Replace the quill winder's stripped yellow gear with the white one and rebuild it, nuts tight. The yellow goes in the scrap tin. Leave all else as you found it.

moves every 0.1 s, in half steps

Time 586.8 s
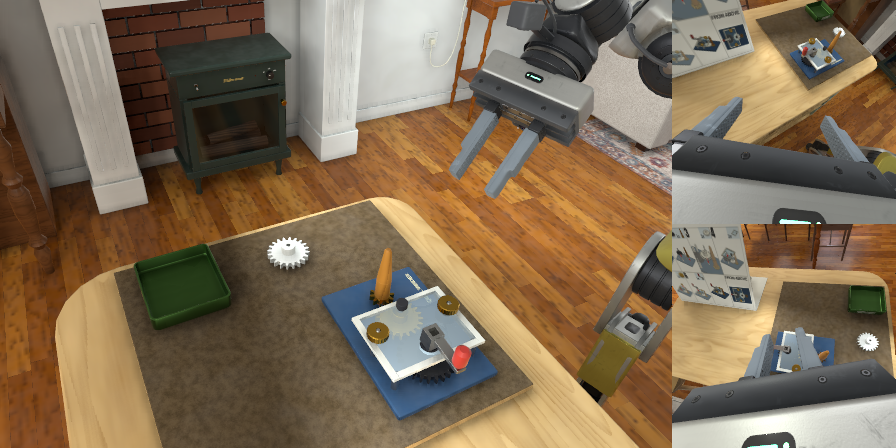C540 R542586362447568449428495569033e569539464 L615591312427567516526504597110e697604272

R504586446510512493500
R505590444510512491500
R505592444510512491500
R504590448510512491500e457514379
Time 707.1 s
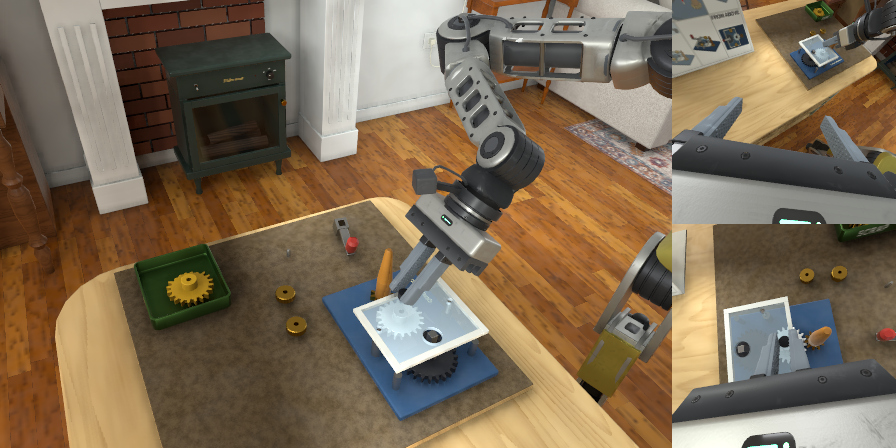C540 R530633370447580471451499587015e558585458 L615591312427567517526504597110e697604272

R500512500
R500510500
R500510500
R500512500
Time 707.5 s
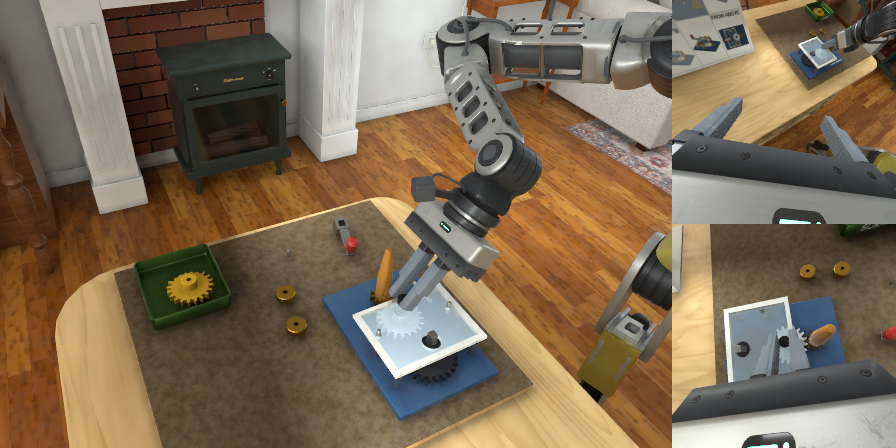C540 R530636370447580471451499587015e558586458 L615591312427567517526504597110e697604272

R500512500
R502508499
hold
hold
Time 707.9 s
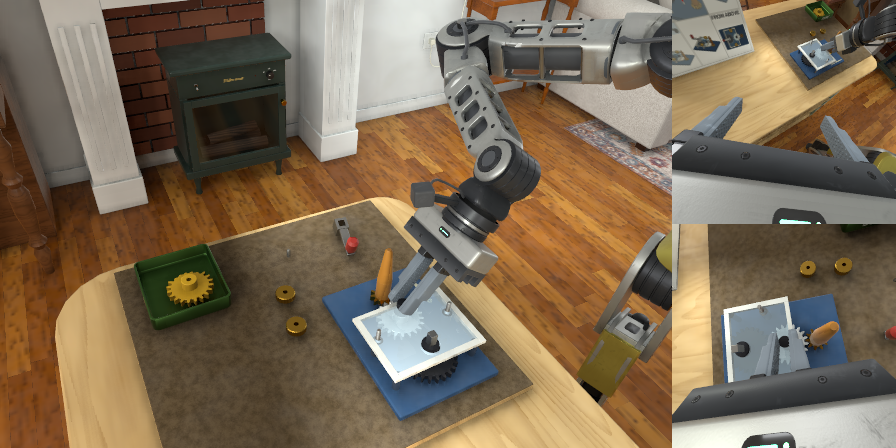C540 R530638370447580471451499587015e558586457 L615591312427567517526504597110e697604272

hold
R500502500500500500514
hold
hold
hold
